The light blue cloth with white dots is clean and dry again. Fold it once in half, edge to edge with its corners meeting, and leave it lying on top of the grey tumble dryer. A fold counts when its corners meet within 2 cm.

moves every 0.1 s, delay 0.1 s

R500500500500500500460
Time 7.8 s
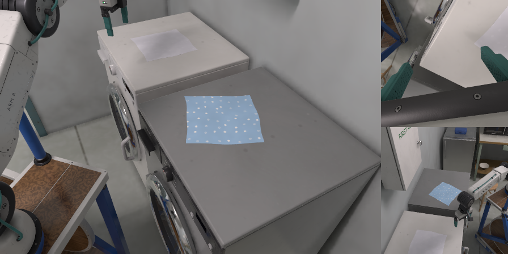C543 R426617518500600500530500595110

R507502497500499500460
R518505492500499500460
R530508486500498500500
R539510482500497500460
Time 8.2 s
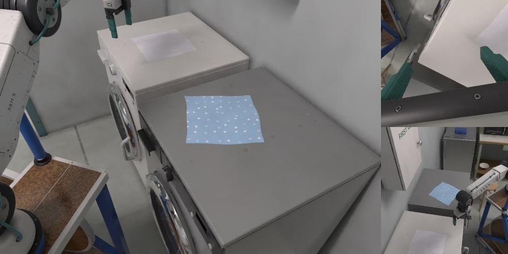C543 R432619515500600500529500596093

R543511479500497500468
R543512478500497500500
R544510477500497500500
R543510477500497500500
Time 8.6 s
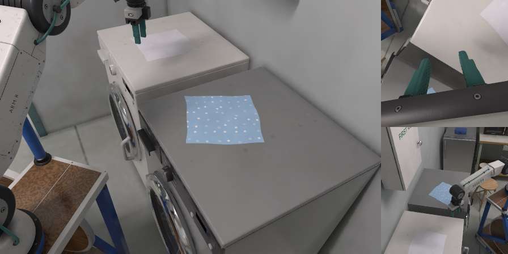C543 R451624506500600500524500597045

R543510477500497499500
R543509476500497499500
R542509475500497500500
R542509475500496500500
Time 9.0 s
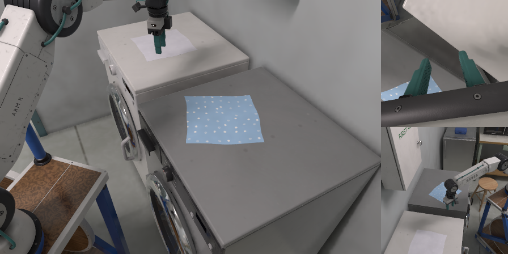C543 R470629495500600500520500598045

R542509475500496500500
R542509474499497500500
R542508474500497499500
R541508474500497499500
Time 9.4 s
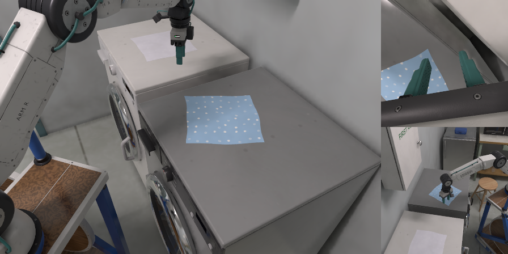C543 R489633484499600500514500599045

R541508473500497500500
R541509473500497500500
R541509472500497499500
R540510472500497500500
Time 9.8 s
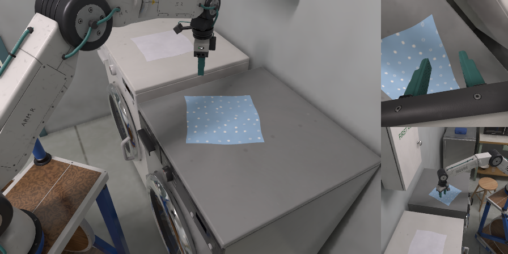C543 R508637472500600500509500600045

R540510472500497500500
R540511472499497499500
R539512472499497499500
R539512471500497500500
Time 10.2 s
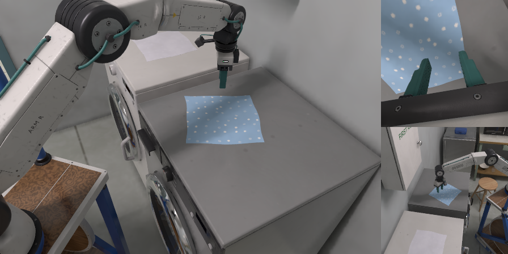C543 R525642459500600500505500600045

R538515471500497500500
R537518472500496500500
R533520475500497500500
R527522479500498499500
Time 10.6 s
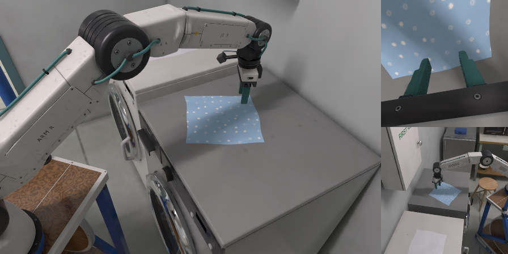C543 R542649447499600500499500600045

R518522486500498499500
R509520493
R503513497
R501506499
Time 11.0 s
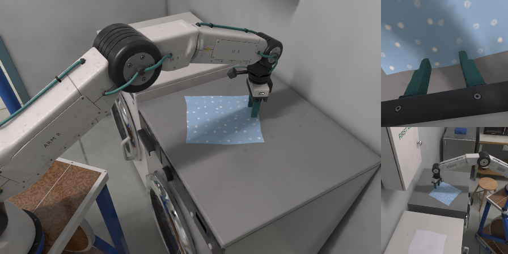C543 R549658441500600500497500600045

hold
hold
hold
R500501499
R500503499
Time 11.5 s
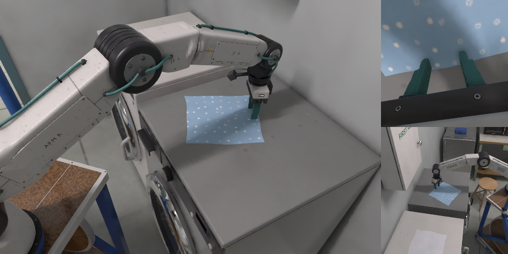C543 R549659441500600500497500600045

R499505499
R499506500
R499505500
R499505500
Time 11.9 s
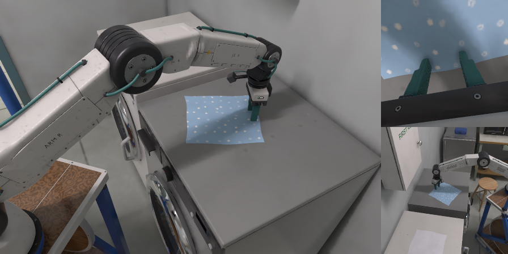C543 R549661441500600500497500600045

R500505500
R500506500
R500505500
R500500500
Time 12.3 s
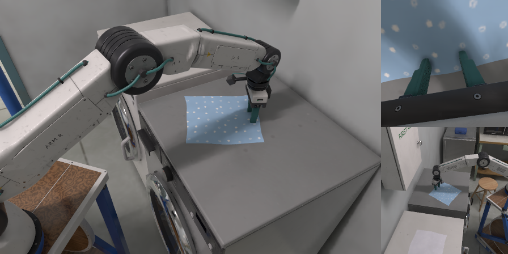C543 R549663441500600500497500600045

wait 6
R500501500
R500502500
R500504499
R500504499500500500490
R500504500500500500490
R500503500500500500490
hold
R500504500500500500490
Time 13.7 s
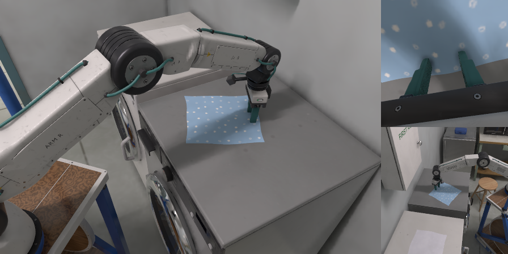C543 R549663441500600500497500600036

R500504499500500500490
R500503499500500500490
R500503500500500500490
R499504500500500500490
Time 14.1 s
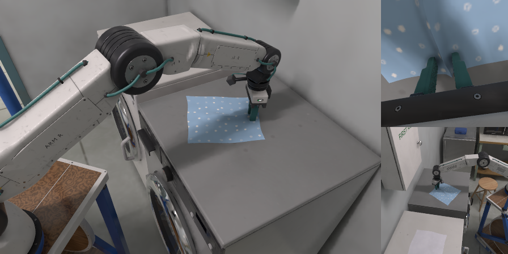C543 R549663441500600500497500600016

R499504500500500500492
R500504500500500501492
R500503500
hold
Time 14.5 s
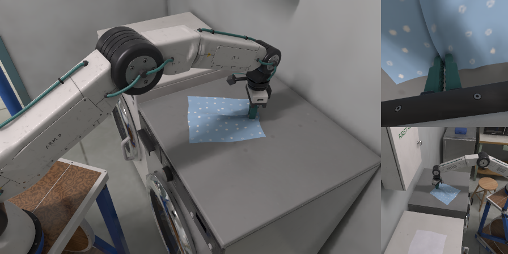C543 R549663441500600500497500600005

R500504500500500500495
hold
hold
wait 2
R499490499500500496500
